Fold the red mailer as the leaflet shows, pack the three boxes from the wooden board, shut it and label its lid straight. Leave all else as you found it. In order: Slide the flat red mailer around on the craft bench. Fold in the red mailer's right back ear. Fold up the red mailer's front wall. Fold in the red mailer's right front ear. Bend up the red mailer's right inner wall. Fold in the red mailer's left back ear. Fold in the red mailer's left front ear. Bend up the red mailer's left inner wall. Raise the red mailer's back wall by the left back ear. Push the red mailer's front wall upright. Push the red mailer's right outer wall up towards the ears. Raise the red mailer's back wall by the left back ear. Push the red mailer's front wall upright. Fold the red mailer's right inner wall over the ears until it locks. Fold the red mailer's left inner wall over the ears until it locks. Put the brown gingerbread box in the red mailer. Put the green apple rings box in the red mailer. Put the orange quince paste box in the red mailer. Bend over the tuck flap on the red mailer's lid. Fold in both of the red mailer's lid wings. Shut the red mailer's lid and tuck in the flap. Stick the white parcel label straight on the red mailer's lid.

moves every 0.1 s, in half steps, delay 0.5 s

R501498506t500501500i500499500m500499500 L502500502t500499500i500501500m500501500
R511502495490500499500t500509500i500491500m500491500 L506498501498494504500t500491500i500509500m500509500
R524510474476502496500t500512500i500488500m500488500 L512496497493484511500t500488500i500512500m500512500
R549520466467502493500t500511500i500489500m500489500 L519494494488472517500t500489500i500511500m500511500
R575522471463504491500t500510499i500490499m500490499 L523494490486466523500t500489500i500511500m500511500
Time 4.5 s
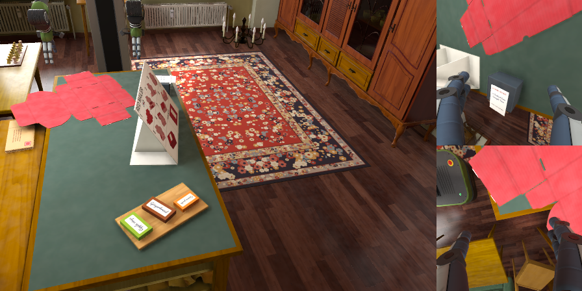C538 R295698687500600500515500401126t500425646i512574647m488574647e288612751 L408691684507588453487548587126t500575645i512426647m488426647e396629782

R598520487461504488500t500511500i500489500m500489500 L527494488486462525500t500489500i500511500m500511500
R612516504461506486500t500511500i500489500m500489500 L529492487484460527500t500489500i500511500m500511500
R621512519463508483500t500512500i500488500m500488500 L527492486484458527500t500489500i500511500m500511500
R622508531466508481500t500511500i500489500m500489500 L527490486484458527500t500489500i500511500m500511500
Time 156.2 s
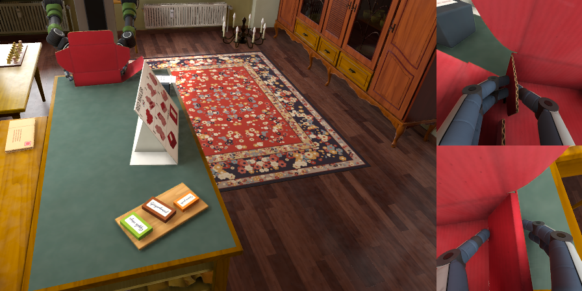C538 R324724680521581444404506473058t500458645i512526647m488540646e270657785 L378723696519555419405489471000t500508644i512493646m488494645e373657824

R500504500t500502500i500499500m500498500
Rt500507500i500497499m500495500
Rt500510499i500495498m500493500
Rt500510499i500493498m500493500
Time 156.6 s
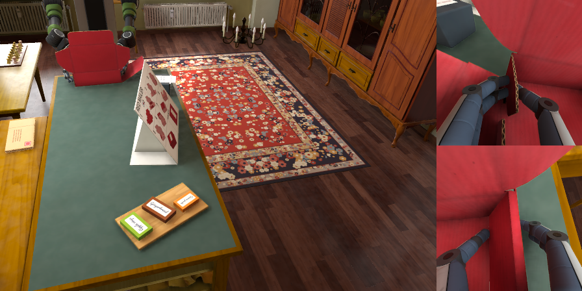C538 R323727679518582446405501470055t500458645i512521647m488540646e271656783 L378723696519555419405489471000t500508644i512493646m488494645e373657824

Rt500510498i500490497m500492499
Rt500508499i500488497m500493499
Rt500507499i500487497m500494499
Rt500506500i500486497m500495500
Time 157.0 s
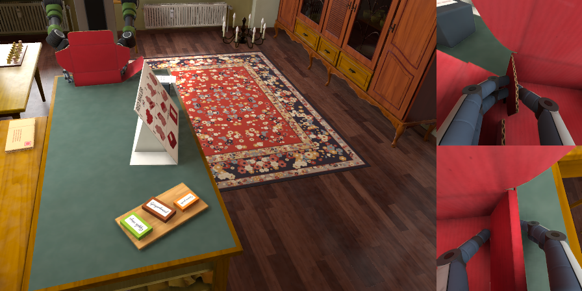C538 R323727679517583447405500470050t500461645i512519647m488538646e271656782 L378723696519555419405489471000t500508644i512493646m488494645e373657824

Rt500506499i500485496
Rm500497500
hold
Rt500503500
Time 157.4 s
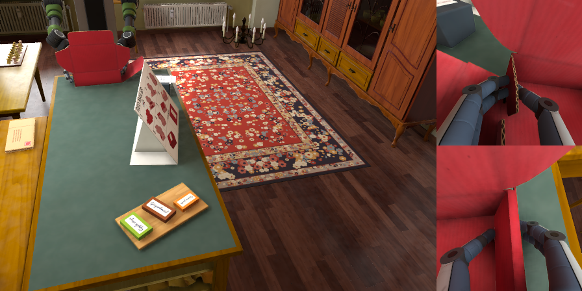C538 R323727679517583446405499470036t500469644i512517646m488528646e271656782 L378723696519555419405489471000t500508644i512493646m488494645e373657824

hold
R502496502t500511497i500479492m500492498
R500490502500502500500t500522491i500472486m500484494
R498488502503508494500t500524490i500470485m500483494
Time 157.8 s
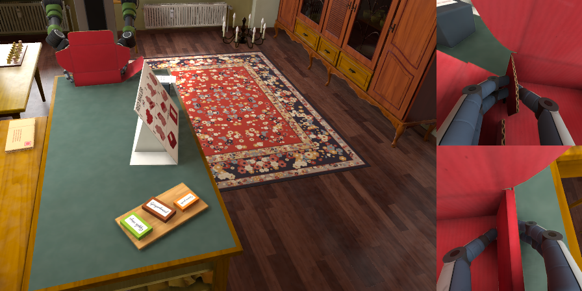C538 R323727679516583446405499470031t500472644i512516647m488525646e271656782 L378723696519555419405489471000t500508644i512493646m488494645e373657824

R498490500503516488500t500520492i500467483m500484494
R498494500506524482500t500513496i500469485m500489497
R498496500506528480500t500514495i500468483m500490497
R498496500506524482500t500516494i500468482m500489496
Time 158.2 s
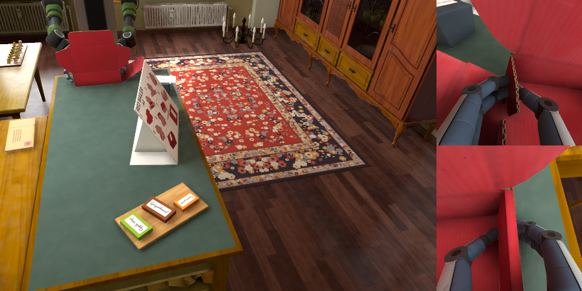C538 R322727679516583446405499470017t500480642i512512646m488518644e271656782 L378723696519555419405489471000t500508644i512493646m488494644e373657824

R500496500503516488500t500518493i500469482m500488495
hold
Rm500487494
hold
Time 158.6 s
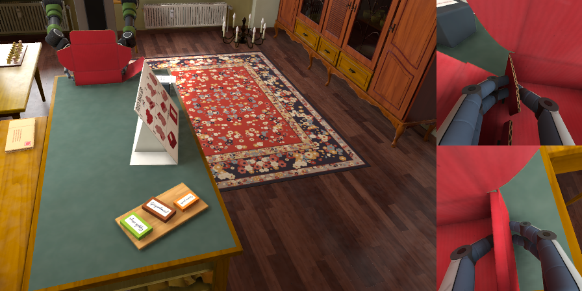C538 R322726679516583447402505479004t500487641i512506645m488509641e271656784 L378723696519555419405489470000t500507644i512493646m488494644e373657824

hold
R504498498493492505500t500516493i500476486m500489494 L498502500498500500500t500473483i500522489m500520490
R506498501487482511500t500510496i500480489m500493496 L500496496500500500500t500478488i500517492m500516493
R510496503481474514500t500506499i500483491m500495498 L500494496t500482491i500514494m500513495
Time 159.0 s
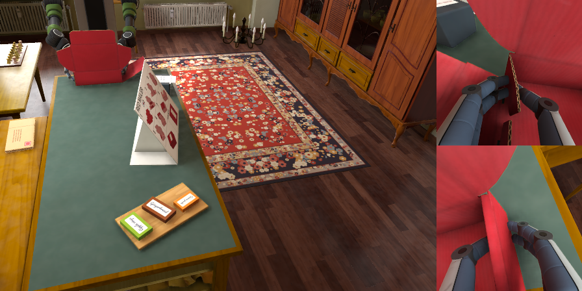C538 R321726679516583447401511487004t500486642i512504646m488509642e270657785 L378723696519555419405489470000t500507644i512493646m488494644e373657824

R510496505479472514500t500503500i500484492m500498499 Lt500484493i500512495m500511497
R508496505485478511500t500501501i500485493m500499500 Lt500486493i500511495m500509497
R506498505489486505500t500500501i500486493m500501500 Lt500487494i500510496m500508498
R504504504488494501500m500505502 Lt500488494i500510496m500507497
R504512504484496497500t500499500 Lt500489495i500509497m500506498
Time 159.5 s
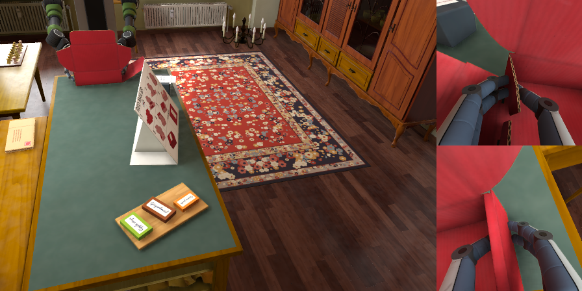C538 R322726679516582445402508482004t500486642i512505647m488509642e270657785 L378723696519556419405489470000t500508645i512492646m488494645e373657824

R502520504480498494500m500505502
R502522504480498494500 Lt500490495m500506498
R500520504484500497500 Li500509496
R499522506t500504498i500491496 Lm500505498
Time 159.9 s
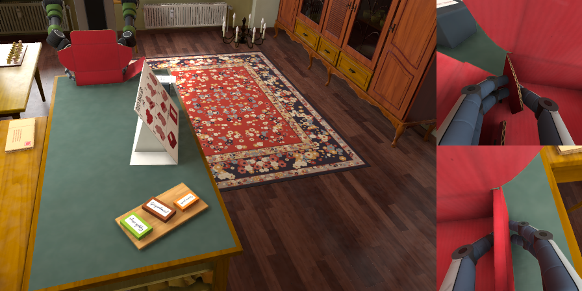C538 R323726679518578440404501472007t500483644i512506648m488509642e270657786 L378722696519556419405489470000t500509645i512491647m488494645e373657824

Rt500506498i500490496m500499500
hold
hold
Lt500490496
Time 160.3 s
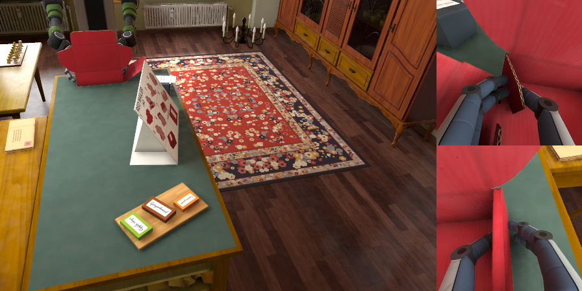C538 R323727679520573435404500471010t500481644i512504647m488514644e269657787 L378722696519555419405489470000t500509646i512490647m488494646e373657824

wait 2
R503512506492498497500 L498496496
R502504504498498500500 L500494496500500500500
R504496504504498500500t500505499i500491497m500501501 Lt500491496i500509497m500505499
R502488502508500503500
R502488502506500503500 Li500508497m500504499
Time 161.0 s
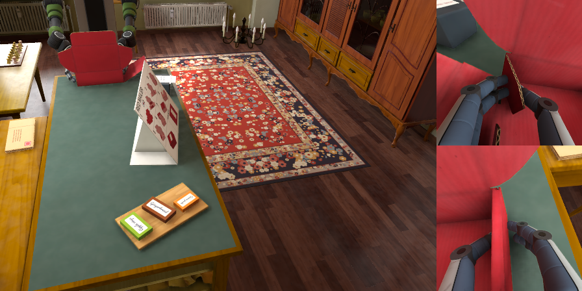C538 R323727679519574436404500471010t500482644i512504647m488513644e270657787 L378722696519556419405489470000t500509646i512490647m488494645e373657824

Ri500490496
R502498502496500500500
R502508504490500497500
R500516504486500495500
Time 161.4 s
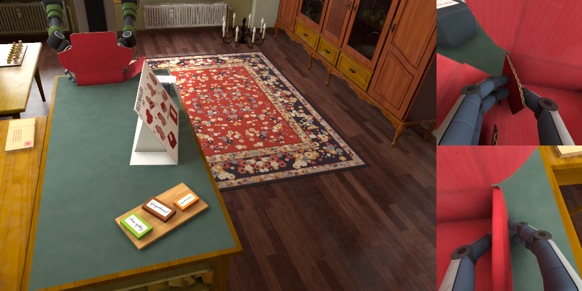C538 R323727679519577439404500471010t500482644i512504648m488514645e270657786 L379722695519556419405489470000t500509646i512490647m488494646e373657824

R500518504484498495500 L498498500
R500522504484498495500
R499528506486500497500
R499528506486500499500
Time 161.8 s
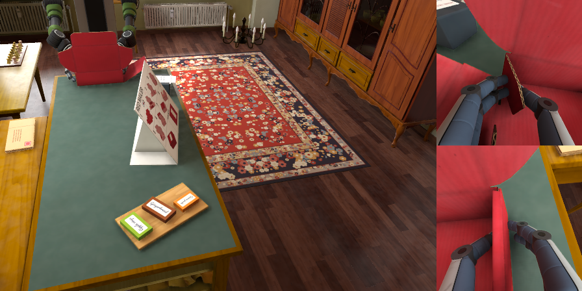C538 R323727679518577439404500471010t500482644i512504648m488514645e270657786 L379722695519556419405489470000t500509646i512490647m488494646e373657824

hold
R499528506
hold
hold
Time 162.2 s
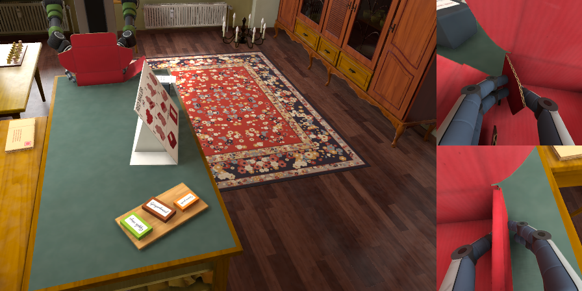C538 R323727679521573435404501471010t500482644i512504648m488514645e270657787 L379722696519556419405489470000t500509646i512490647m488494646e373657824

hold
R502530504t500509497i500489495m500497499
R500532504t500512496i500486494m500494498
Rt500512495i500486493
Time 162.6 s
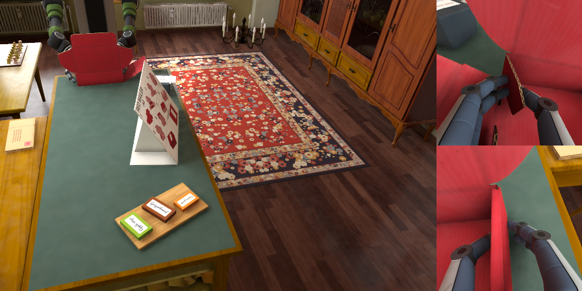C538 R323727679520574436404500471010t500481645i512503647m488514645e270657786 L379722696519556419405489470000t500509646i512490647m488494646e373657823

Rt500513495i500485493m500495498
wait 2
R502520504492504499500t500511496i500487494m500501501
R502508504498506504500t500510497i500488495m500502501
R504496502501506508500t500509497i500489495m500503501
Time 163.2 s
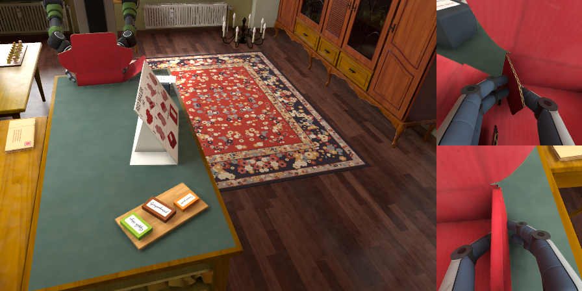C538 R323727679520574435405499470007t500482644i512503647m488509643e270657786 L379722696519556419405489470000t500509646i512490647m488494646e373657823

R502490502501506512500m500503501
R502494502495508510500t500508498
R502504502488506505500i500489496
R502514504480504498500t500507498i500489495
R499520506478502496500m500501500
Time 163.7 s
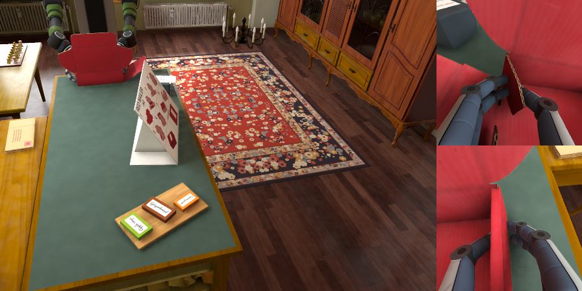C538 R323727679518576437404499471007t500482644i512503647m488509643e270657786 L379722696519556419405489470000t500509646i512490647m488494646e373657823

R499524506
hold
hold
Ri500490496
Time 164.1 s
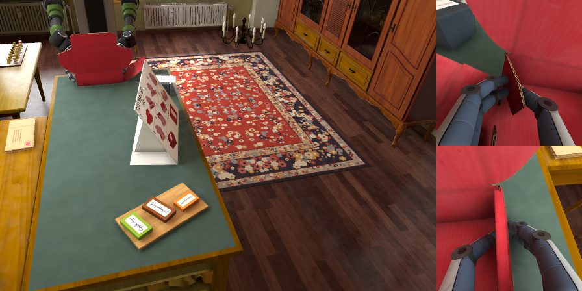C538 R323727679513575436403495474008t500482645i512503648m488511644e270657788 L379722695519556419405489470000t500509646i512490647m488494646e373657824

hold
hold
R502518504t500515494i500485492m500495498 Lt500496498i500504498m500502499
R502514504486498497500t500525488i500477487m500487495 Lt500501500i500501500m500501500
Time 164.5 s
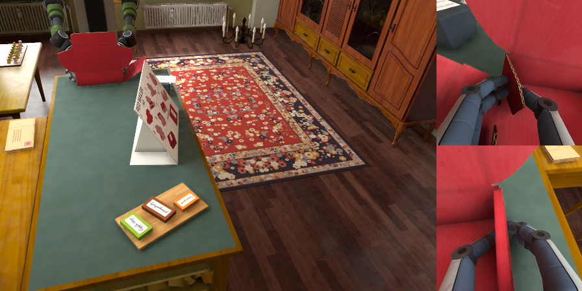C538 R323727679513574434403495475009t500481645i512503648m488512644e270657787 L379722696519556419405489470000t500509646i512490647m488494646e373657823

R502510504488498497500t500529484i500473483m500484492 Lt500502500i500498500m500499500
R502506504490498497500t500529484m500487494 Lt500502500i500497500m500497500
R502504504492498497500 L504496502t500503500i500496500m500496500
R502500504492498497500 L510494505t500508499i500493499m500491500
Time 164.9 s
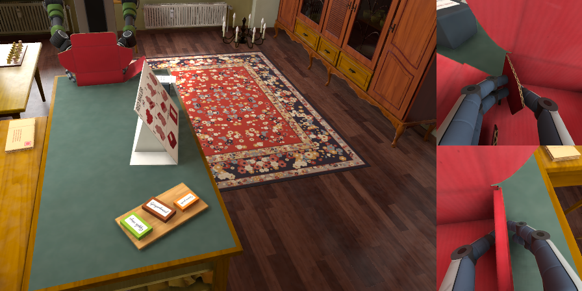C538 R323727679513575435403495475009t500481645i512503648m488512644e270657787 L379722695519556419405489470000t500509646i512490647m488493646e373657823

R502500504492498497500 L515486507t500515499i500486499m500483500
L515478509t500521500i500479500m500477501
L515468509t500524500i500476500m500474501
L513464511i500483500m500482500
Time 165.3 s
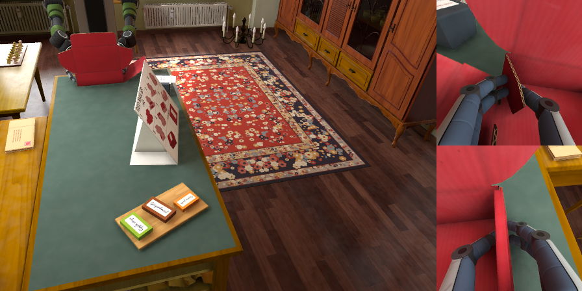C538 R323727679513575435403496475003t500483644i512503648m488504641e270657787 L379722695519556419405489470005t500511646i512488647m488492646e373657824

L509470507
hold
hold
L500498502
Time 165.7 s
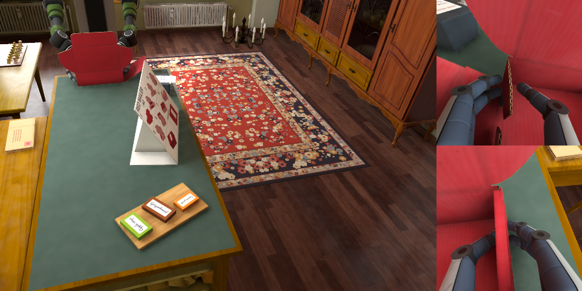C538 R323727679514575435403496474003t500483644i512503647m488504641e270657788 L380720696519556419405489470031t500525646i512476647m488477646e373657825

hold
hold
hold
hold
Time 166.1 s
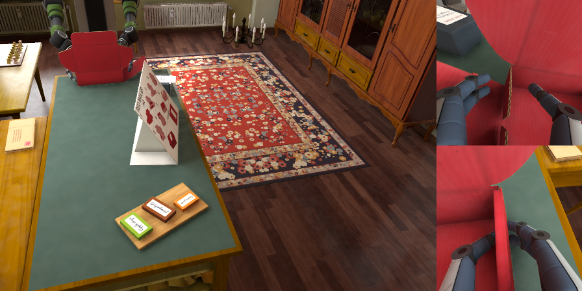C538 R323727679515574435403496474003t500483644i512503647m488504641e270657788 L382716697519556419405489470065t500542646i512460647m488460646e373657827

L502498504
hold
hold
L500498504
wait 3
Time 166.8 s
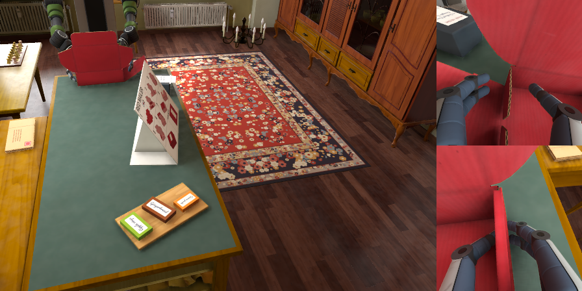C538 R323727679515575435403496474003t500483644i512503647m488504641e270657788 L382715697519556419405489470066t500542646i512459647m488459646e373657827

R500504502 L497468514
R500506502 L497440528500502500500
L510428547496510496500
L529438561495518491500
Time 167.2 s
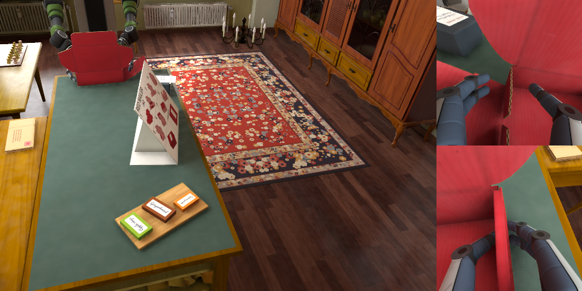C538 R323727679515575435403496474003t500483644i512503647m488504641e270657788 L382715698519556419405489470066t500542646i512459647m488459646e372657828

L550458571491528485500
L565474576488536481500
L571484583486542479500
L573490585484544476500
L568498591484544476500
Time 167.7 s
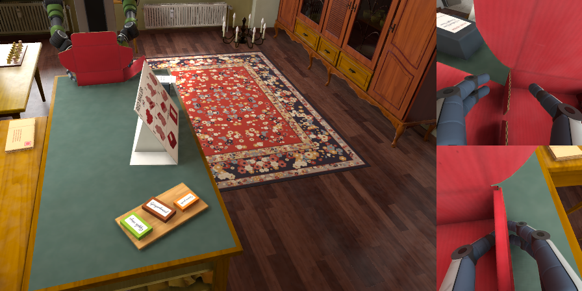C538 R323727679515575435404497474003t500483644i512503647m488504641e270657788 L382709701518555419405489471066t500542646i512459647m488459646e371657833

L566506592484542478500
L564520594486542479500
L562530592486542479500
L565546584486542477500
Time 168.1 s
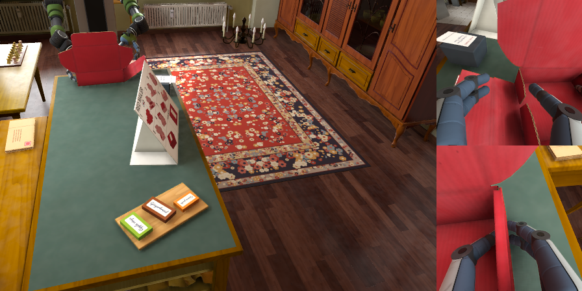C538 R323727679515575435404497474003t500483644i512503647m488504641e270657787 L392703713506549413400498491066t500542646i512459647m488459646e366656837

L566560574486542477500
L572568553486538479500
L569568532488534481500
L553550517491524487500
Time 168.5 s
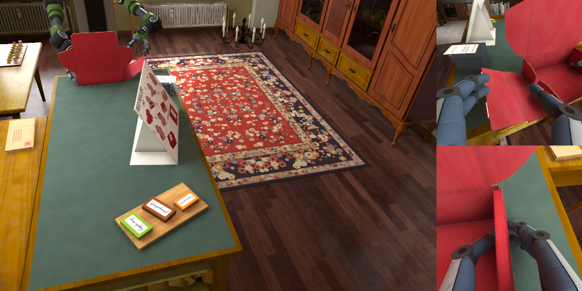C538 R323727679515575435404497474003t500483644i512503647m488504641e270657787 L402704728491541409402510514066t500542646i512459647m488459646e365657833

L530530507
hold
hold
hold
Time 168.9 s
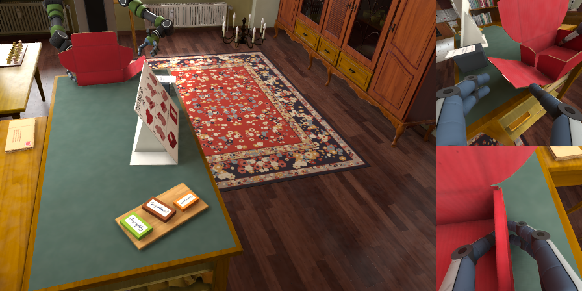C538 R323727679515575435404497474003t500483644i512503647m488504641e270657787 L412713738476536410409523533066t500542646i512459647m488459646e376657824

hold
L502498474
L507494446500498500500
L507486420502496502500
